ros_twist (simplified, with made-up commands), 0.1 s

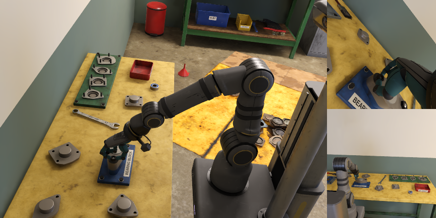R 461 45 69, 3 0 -100, 100 3 3, 5, tips 15 27 90, 15 52 92, 6 37 53. Base. Camera 355 809 836, -4 -81 -58, -99 -3 11

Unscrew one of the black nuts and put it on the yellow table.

twist: {linear: {x: 0.000, y: 0.000, z: 0.000}, angular: {x: 0.03, y: -0.03, z: 0.91}}
gripper: {position: 0.000}
thumb: {thumb_x: 0.000, thumb_y: 0.000, thumb_z: 0.000}
index: {index_x: 0.000, index_y: 0.000, index_z: 0.000}
middle: {middle_x: 0.000, middle_y: 0.000, middle_z: 0.000}
cmd_vel: {linear: {x: 0.000, y: 0.000}, angular: {z: 0.00}}
